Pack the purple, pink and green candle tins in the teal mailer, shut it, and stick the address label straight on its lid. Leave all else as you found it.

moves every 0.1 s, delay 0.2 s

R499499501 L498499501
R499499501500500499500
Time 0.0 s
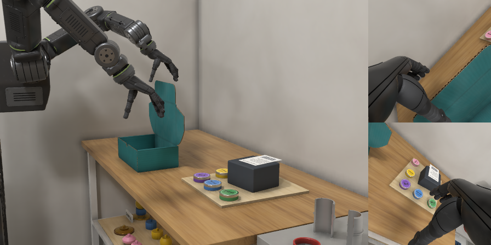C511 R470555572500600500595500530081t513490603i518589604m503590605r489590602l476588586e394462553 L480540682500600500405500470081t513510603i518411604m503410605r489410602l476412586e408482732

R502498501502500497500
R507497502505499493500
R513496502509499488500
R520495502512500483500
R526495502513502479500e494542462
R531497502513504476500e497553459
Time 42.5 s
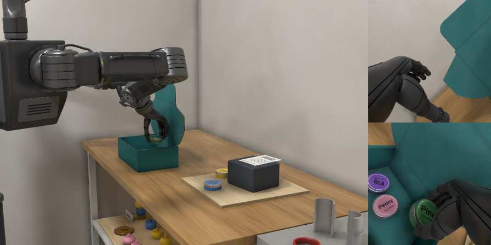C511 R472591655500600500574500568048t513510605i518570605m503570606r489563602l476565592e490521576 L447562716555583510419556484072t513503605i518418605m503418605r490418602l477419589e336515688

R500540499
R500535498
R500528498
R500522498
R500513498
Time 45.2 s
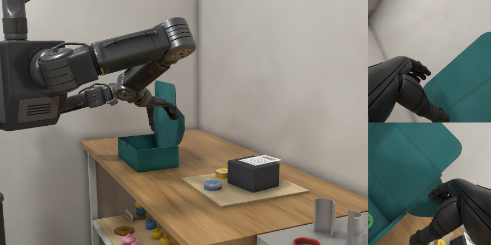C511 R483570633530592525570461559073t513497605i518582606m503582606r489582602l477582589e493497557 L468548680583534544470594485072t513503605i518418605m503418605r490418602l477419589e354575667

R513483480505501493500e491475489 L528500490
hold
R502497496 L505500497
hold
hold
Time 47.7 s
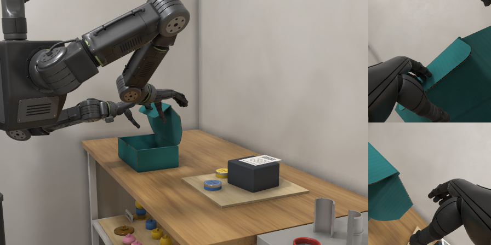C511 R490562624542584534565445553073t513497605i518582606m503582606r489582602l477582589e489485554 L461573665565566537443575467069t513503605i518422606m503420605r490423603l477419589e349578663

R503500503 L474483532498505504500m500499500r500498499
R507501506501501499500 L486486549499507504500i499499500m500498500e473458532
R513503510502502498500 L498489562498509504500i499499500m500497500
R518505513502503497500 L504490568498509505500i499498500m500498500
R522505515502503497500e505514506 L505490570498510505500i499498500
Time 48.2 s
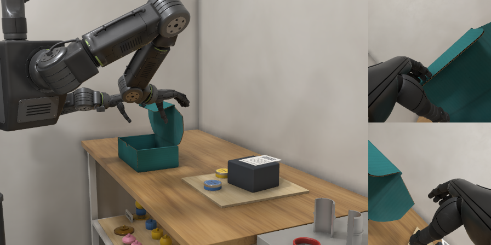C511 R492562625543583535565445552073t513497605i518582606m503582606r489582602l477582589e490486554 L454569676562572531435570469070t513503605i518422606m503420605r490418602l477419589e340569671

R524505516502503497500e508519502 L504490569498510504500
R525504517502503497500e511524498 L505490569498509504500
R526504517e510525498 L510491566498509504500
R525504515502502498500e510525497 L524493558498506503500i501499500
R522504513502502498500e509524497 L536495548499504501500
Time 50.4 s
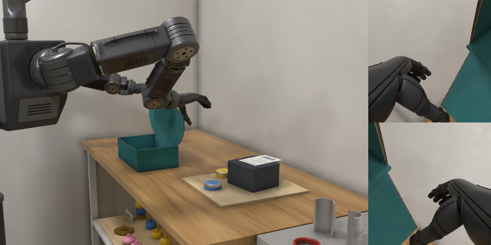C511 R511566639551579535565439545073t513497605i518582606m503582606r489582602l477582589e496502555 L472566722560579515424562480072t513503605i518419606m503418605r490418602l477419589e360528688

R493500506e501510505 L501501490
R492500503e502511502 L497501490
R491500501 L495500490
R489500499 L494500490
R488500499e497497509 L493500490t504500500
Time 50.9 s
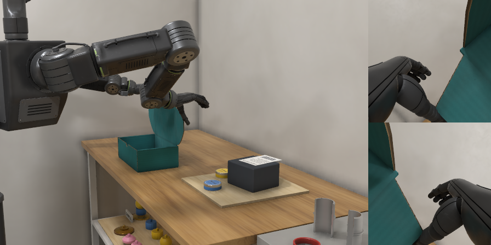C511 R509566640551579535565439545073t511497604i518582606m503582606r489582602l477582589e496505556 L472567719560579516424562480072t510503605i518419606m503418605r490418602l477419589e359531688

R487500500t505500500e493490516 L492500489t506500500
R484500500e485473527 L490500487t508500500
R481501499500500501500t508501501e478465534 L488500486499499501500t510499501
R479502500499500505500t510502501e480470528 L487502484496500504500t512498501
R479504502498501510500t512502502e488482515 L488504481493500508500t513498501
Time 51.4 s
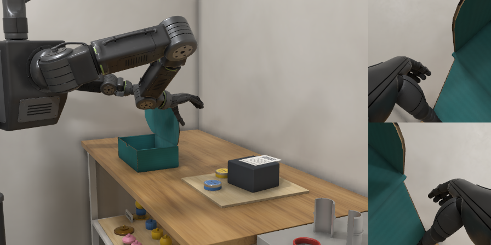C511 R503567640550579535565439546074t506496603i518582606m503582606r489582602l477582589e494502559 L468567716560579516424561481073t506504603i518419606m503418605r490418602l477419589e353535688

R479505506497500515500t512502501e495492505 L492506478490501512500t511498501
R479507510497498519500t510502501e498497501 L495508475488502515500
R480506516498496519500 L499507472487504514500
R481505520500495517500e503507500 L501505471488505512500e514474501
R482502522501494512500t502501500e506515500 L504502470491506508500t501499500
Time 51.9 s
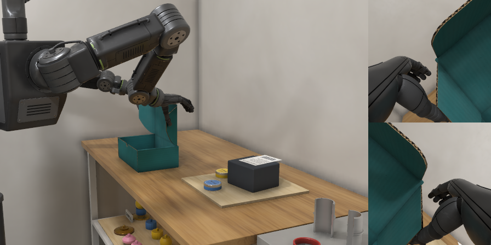C511 R493570643532589533574455550072t517498605i518582606m503582606r489582602l477582589e489493565 L464570706546589502414545475072t517503605i518419606m503418605r490418602l477419589e351528689

R485500521502494508500t501501500e507518500 L506500473493506504500
R491499514502496504500t501500500e505516501 L505499480t501500500
R495499507t501500500 Lt501500500
Rt500500499 Lt500501500
R499499500501500500500t500501500
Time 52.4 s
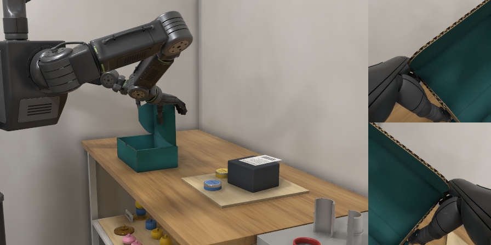C511 R487570651519592535576463554072t515497605i518582606m503582606r489582602l477582589e491499565 L466571697540591491410537478071t515502605i518419606m503418605r490418602l477419589e355523689

L499499498500500500500
Rt501500501 Lt501500500
Rt501501500
Rt501501500
hold
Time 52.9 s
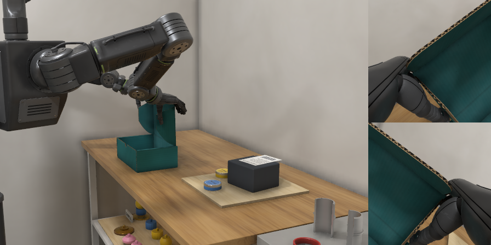C511 R487570651519591536575463554073t513497605i518582606m503582606r489582602l477582589e491499565 L466570696540591490410537478072t513503605i518419606m503418605r490418602l477419589e355523689

R499499498500499498500t500505500i500495499m500496499r500495500l500495502 L498499499501500498500t500495500i500504500m500505500r500506500l500505502
R497498497501498495500t500511500i500490499m500490499r500490500l500490503 L496498498504501496500t500489500i500510500m500511500r500511500
R495498496501497492500t500506500i500490500m500489500r500490500 L494498498505502494500t500497501i500501500m500501500r500505500l500503501
R494498495501497490500t501506500m500495500r500496500l500495501 L492497497506502493500t501494501i500500501m500498500
R492499494501497492500t502502500i500498500m500501500r500496500l500497500 L490498496505502494500t502491501i500500501m500497500
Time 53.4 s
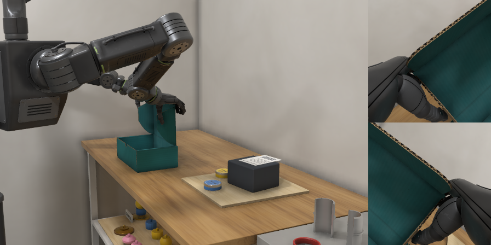C511 R487570650521591537573460555061t511502604i518574605m503576605r489576602l477575591e491499565 L466570696542590492411540479061t511498604i518424606m503425605r490425602l477424591e354524689

R488500493501498495500t502507501i500497500m500501500r500495500l500497500 L487500493504501496500
R484502492t502512501i500495500m500499500e499502505 L484503491t502491500i500504500m500502500l500498499
R481505490501499500500t502513500i500494500m500497500e498504507 L481505490t502493500i500504500m500502500r500501500l500499500
R479507489502499501500e499505506 L478507489500500499500t502493500i500504500m500503500r500502500
R477510489502499502500t502511499i500493500m500495500r500496500l500496500e500508506 L477509488t502493499i500505499m500504499r500504500l499501500
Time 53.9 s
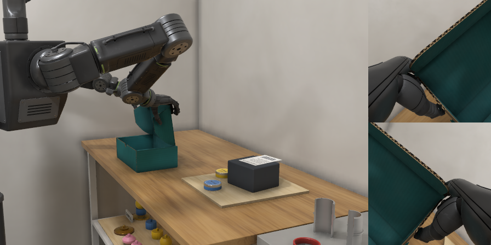C511 R482570648528588539568453557048t511510605i518568605m503572605r489568602l477570592e491500567 L460570694548588497413547484054t511491605i518425606m503423605r490424602l478426592e346528689

R476513488502498502500t502506499m500495500r500494500l500494500e500512507 L476513487t502494499i500506500m500504500r500505500l499503500
R476516488503498503500t502503500r500494500l500494500e498511511 L476516487t502492498i500507499m500506499r500507500l500506500
R477520489503498503500t502500500i500496500e492503519 L477519488i500507499m500507500r500507500l500506500
R479524490503498503500t502498500i500497500e482492530 L479522489t502496500r500507500l500506500
R483526492502498503500i500498500e474487537 L482525490t502499500m500504500r500506500l500505500
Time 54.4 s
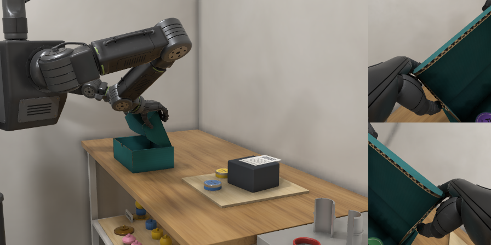C511 R473575643524587543568453557038t511516604i518566605m503567605r489562602l477564592e491502569 L451575690548588497413547484041t511483604i518431606m503429605r490431602l477430592e338532687

R486526493502498503500t502497500m500501500e471487539 L485525492i500503500r500505500l500504500
R490520494e476492531 L490521494t502501500
R495512496e485496519 L494513496i500502500
R499505497500500501500i500499500 L498506497t502501500
Rt502500501 Lt502501500i500501500
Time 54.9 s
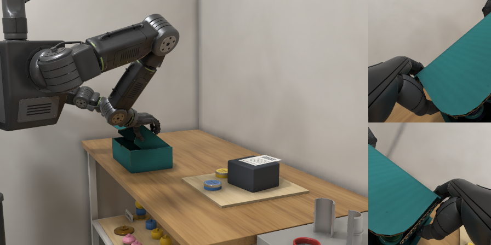C511 R466585640520586546568454557042t510512604i518566606m503567605r489561602l477563592e480499584 L444585687549587497414548484039t510484604i518433605m504434605r490439602l477437592e331540685

R500500499
Rt502500500
L500499498500500501500t503501500r500499500
R500499498498496499500t502499500i500501500m500501500r500503500l500503501e504500494 L498493498501502504500t502504501i500498501m500497501r500495501l500496500
R501499498497492498500t502497500i500505500m500504500r500508500l501505501e509500488 L495486499503504508500t502511501i500492501m500491501r500487501l500488499
R501498497495489498500t502496500i500507500m500505500r500511500l500510500e513500482 L491478500505506513500t502514500i500489500m500487500r500483500l500486498
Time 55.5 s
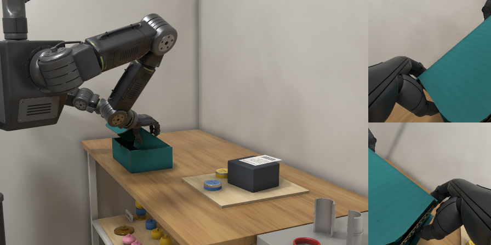C511 R466586640519587546568454558044t510510604i518565606m503568605r489561602l477563592e480498584 L444586687548588497413547484040t510486604i518433605m503434605r490439602l477437592e331539685

R501499497495488498500t502496500l501507500e515502479 L489472499505507516500t503513500i500490500r500486499
R501498497495488498500t503497500i499503500e515502478 L489469495505507519500e509452505
R501498497495488497500t501498500i499501500l500502499e515503477 L492470489504505520500t501503500i500498500m500498500e513461504
R502498497495488497500e515503476 L498473480502501521500e521469503
R502498497495488498500e514503475 L503478472501497521500e529475503
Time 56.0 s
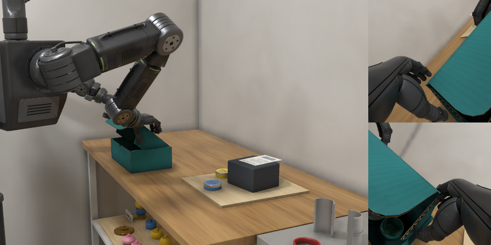C511 R467585640515589543556457571054t513506604i517574606m503572605r489572602l477573592e486499576 L440576687529596499405529494069t513502605i518420606m503421605r490421602l477422590e333521687

R501498497495488498500l500501500e513503476 L509484463500493520500e538478502
R501498497495488498500t500501500i501499499e511503476 L514489454500491517500e547481502
R501498497495488497500i501498499e510504478 L519495448500491512500e552486500
R501498497495488497500e510504478 L522501446500492508500e553491497
R501497497495488498500i501498500e509504479 L521506448499493504500e549496494
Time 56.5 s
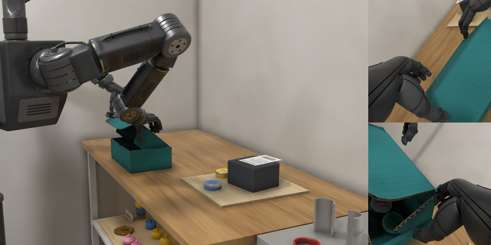C511 R467585639512592538542460581056t513505604i517575605m503573605r489573602l477575592e491500568 L442569675504600500401503489069t513501605i518420606m503420605r490420602l477422590e344513689

R502497497495488498500i501498501e508504478 L519510454499494503500
R511497499i501497501e509506476 L514515466
R523498501e509511475 L509518478
R536505506e511522474 L504515489
R544513511500499500500i499500500e512533474 Lt500499500
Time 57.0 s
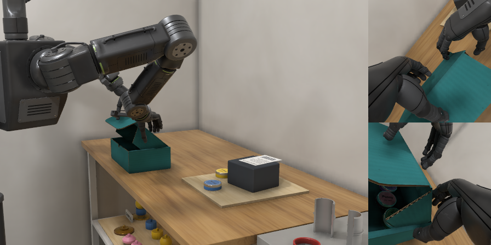C511 R469584638509594533527465590054t513506604i518574605m503573605r489573602l477575592e494501558 L450572655495600499402495479069t513501605i518420606m503420605r490420602l477422590e365511687

R544523513i499501500e510542481
R539530513e507545489
R526534509i500501500e504546495 Lt501498500
R512535504 L499501500500500499500t501497500
R498529499 L501505501501500495500
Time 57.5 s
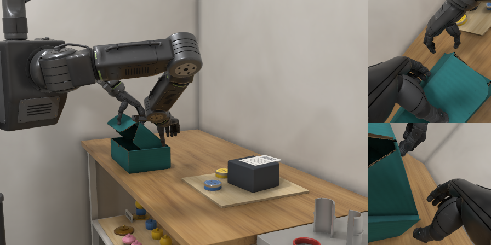C511 R487592643509594533525466591054t513506604i518572605m503573605r489573602l477575592e499518549 L452576653495600499402495479070t512503604i518420606m503420605r490420602l477422590e368513686

R491520496 L504510502502500491500t502497501
R491510496 L507515503502500489500
L509517504502500488500t502496501i500501499
L510517505502500489500
L509517505502500490500t502495501
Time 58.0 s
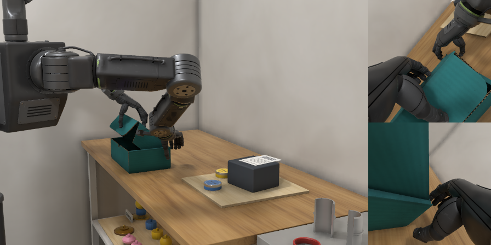C511 R487601643509594533525466591054t513506604i518572605m503573605r489573602l477575592e499526549 L453579653503600500402503479070t512503604i518420606m503420605r490420602l477422590e366517687

L505516503502500491500i500500501
L499516500502500491500i500500501
L495515498502500493500t500495501
L493514497501500494500
L494513498t499494500e496511499
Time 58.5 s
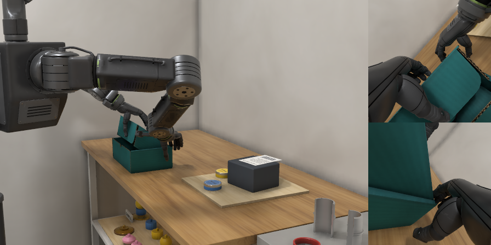C511 R486602643509594533525466590054t513506604i518573605m503573605r489573602l477575592e499527549 L457586655518598504404518479070t514502604i518419605m503420605r490420602l477422590e364527688

L496512499501500498500t499496500r500501500l500498500
L498510499t499492501i500505501m500504500r500505500l500501501
Li500506501l500502501
hold
hold
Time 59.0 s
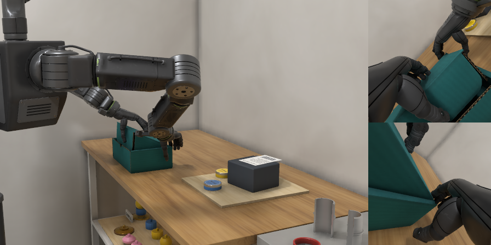C511 R486602643509594533525466590054t513506604i517573605m503573605r489573602l477575592e499527549 L455590654523597505405524479071t514502604i518419605m503419605r490423602l477422590e362531687

hold
hold
L497503500499500502500t500496500i500502500m500502500
Ri501499500 L494504499499501503500t500501500i500499500m500500501
L492504499499501504500m500499500r500499500l500499500
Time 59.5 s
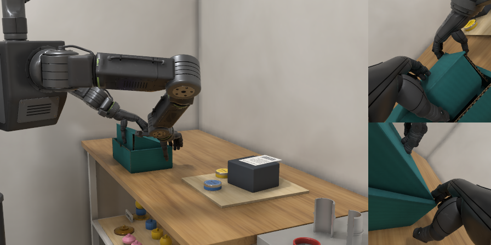C511 R486602643509594533525466590054t513506604i517573605m503573605r489573602l477575592e499527549 L455590654524597505405524479070t513501605i518419605m503420604r490425602l477424591e362531687

R500498499 L491504498t500501500i500499500m500499500r500498500l500498500
R506490496500501500500i500499500 L490505498500500503500t499500501i500499501m500499500r500498500l500497499
R513478491501502499500 L490507497t499502500i500499501r500498500l500497499
R514464482504504498500i499500500 L491513498t499506499i500496500m500494501r500490500l500491496
R511456473506506497500 L493519498500500500500r500486500l500491495
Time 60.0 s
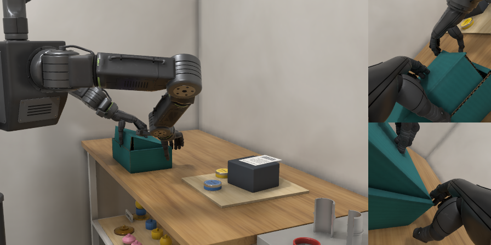C511 R488599642509594533526465590053t513506604i518572605m503573605r489573602l477575592e499525547 L452592653521598504404521480080t514505605i518413605m503414604r490420602l477421590e360531688

R506457471507507497500e500484461 L495522499500500499500m501496501
R504464475507506498500e499486465 L497521499500500498500r500497500
R502477485e498493480
Lm501502501
R500497498 L499495501500501501500m501504501r500501500
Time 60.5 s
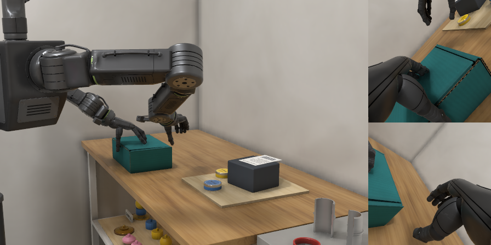C511 R492584633515590540532457585054t513506604i517572605m503573605r489573602l477575592e500519534 L450598653523597505405523480081t513510603i517411604m503406605r490408602l477415587e359536687

L499485502e500484503
L499472503500502501500m500505501
L497464503500502501500m499502500
L497465502500502500500i500499500m499500500
L497470502500502500500
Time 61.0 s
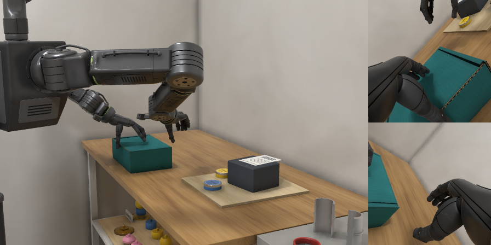C511 R492582632515590541532456584054t513506604i517572605m503573605r489573602l477575592e500518531 L451593654523597504405523481081t513510603i517412604m504411606r490410602l477415587e358534688

L498481501
hold
hold
hold
hold
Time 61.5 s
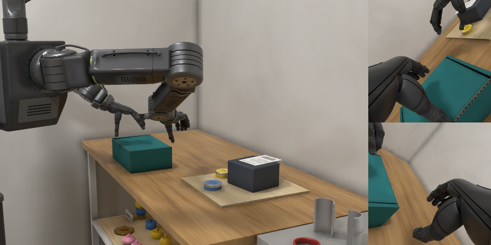C511 R492582632515590541532456584054t513506604i517572605m503573605r489573602l477575592e500518531 L450583654523597504404523483081t513510603i517411604m503410606r490410602l477414587e356526689

hold
hold
L499500501
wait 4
B500500496
B501501488
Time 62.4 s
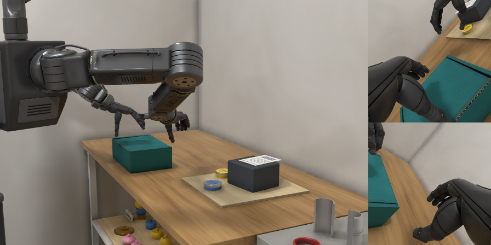C511 R492582632515590541532456584054t513506604i517572605m503573605r489573602l477575592e500518531 L450584655523597504404523483081t513510603i517411604m503410606r490410602l477414587e356526689

B502501479
B503501470
B504502462
B504503454
B504503447
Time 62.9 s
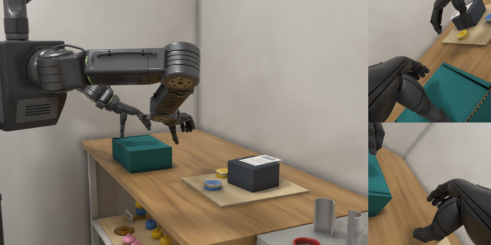C511 R498582622519590539540456581054t513506604i517572605m503573605r489573602l477575592e497518521 L458584649523597502403523492081t513510603i517411604m503410606r490410602l477414587e368526691

B505503441
B506503435
B507503430
B507503426
B507504423
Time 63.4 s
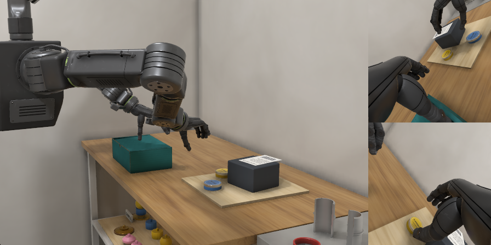C511 R509582599527590535555456571054t513506604i517572605m503573605r489573602l477575592e488518502 L475584633523597497403523512081t513510603i517411604m503410606r490410602l477414587e391526693

B507504420
B508504418
B508504418
B508504419
B507503421
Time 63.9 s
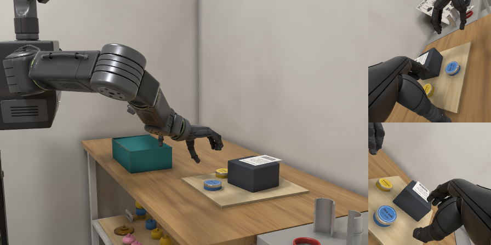C511 R515582557536590524575456549054t513506604i517572605m503573605r489573602l477575592e462518471 L494584600521597490413523543081t513510603i517411604m503410606r490410602l477414587e438526683

B507503423
B507504426
B506504430
B506503435
B506503441
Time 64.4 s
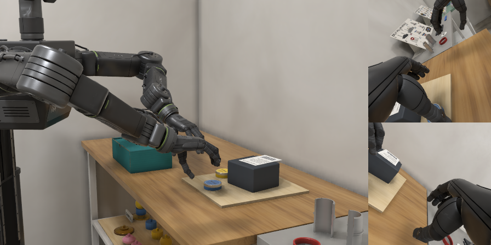C511 R510582524541590514586456528054t513506604i517572605m503573605r489573602l477575592e439518456 L501584571517597485427523564081t513510603i517411604m503410606r490410602l477414587e466526668

B505502448
B504502455
B503502463
B502502471
B502501480
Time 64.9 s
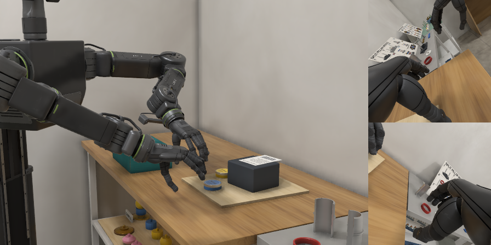C511 R501582500543590505589456510054t513506604i517572605m503573605r489573602l477575592e416518447 L502584548514597482441523577081t513510603i517411604m503410606r490410602l477414587e487526649

B501500489
hold
hold
hold
L507498512497502499500t500496501i500507501m500505500r500505500l499505502
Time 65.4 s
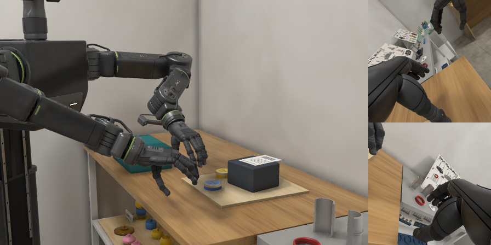C511 R498582494544590503590456505054t513506604i517572605m503573605r489573602l477575592e409518445 L501584542513597481445523580081t513510603i517411604m503410606r490410602l477414587e493526642

L515498524495504497500t500491501i500513501m500510500r500511500l500509504
L525497538492506496500t500487501i500514501m500511500r500512500l500511504
L531496548489508495500t500487500i500512500m500511500r500512500l500512502
L535495553488509494500t499489500i500512500m500511500r500512500l499511500
L537495555487509494500t499489500i500511500m500512500r500512500l499508499
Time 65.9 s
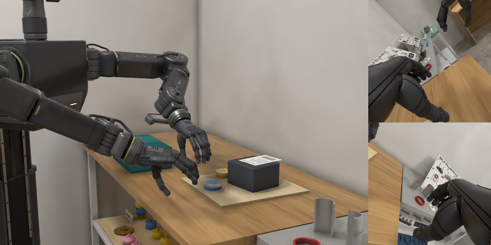C511 R498582494544590503590456505054t513506604i517572605m503573605r489573602l477575592e409518445 L508583552515595472451532581061t513498605i517426605m503422606r490422602l478428593e486526656

L537495555487508493500t500487500i500510500m500512500r500512500l499501499
L537496555487508493500t500490500i500505500m500510500r500505500l500502500
L537497555487506493500t500497500i500503500r500505500
L536498554487504493500m500501500
L536499554487501493500t501494499i500505499m500502499
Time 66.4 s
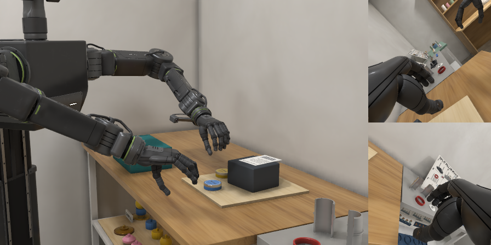C511 R498582494544590503590456505054t513506604i517572605m503573605r489573602l477575592e409518445 L522581573520587455464549579033t513483605i517438605m503437606r490436602l477436592e475525670

L536500554486499493500t500498500i500501500m500501500
L536502554486496493500t500495499i500503499m500503499
L535503554485494492500t500501500i500498500m500501500
L535504554485492492500
L535505553484490492500m500499500
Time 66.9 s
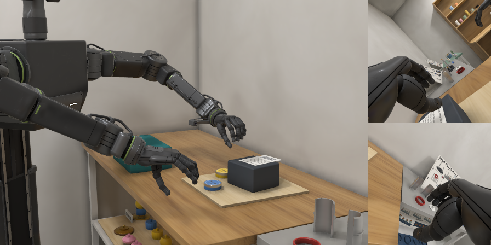C511 R498582494544590503590456505054t513506604i517572605m503573605r489573602l477575592e409518445 L540581598529572437471569566026t513480604i517442605m503440605r490439602l477437592e469528676

L536506553484490492500
L535508550485490492500t500501500
L533519538487491493500
L528530522489492494500
L519536504
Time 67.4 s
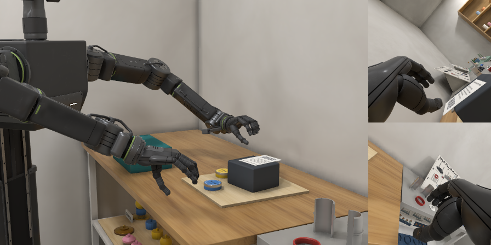C511 R498582494544590503590456505054t513506604i517572605m503573605r489573602l477575592e409518445 L555584620546552428473585545030t513482604i517440605m503439605r490439602l477437592e473536671

L510534492
L503523490
hold
hold
hold
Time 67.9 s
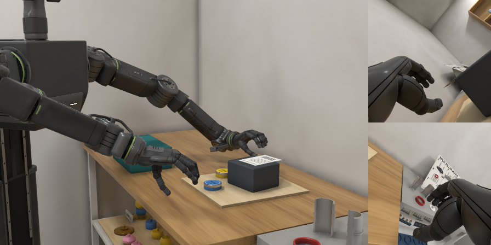C511 R498582494543590503590456505054t513506604i517572605m503573605r489573602l477575592e409518445 L561595621550547427474588539030t513482604i517440605m503439605r490439602l477437592e478549659

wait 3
L499499499
L499498498
L499498497
hold
hold
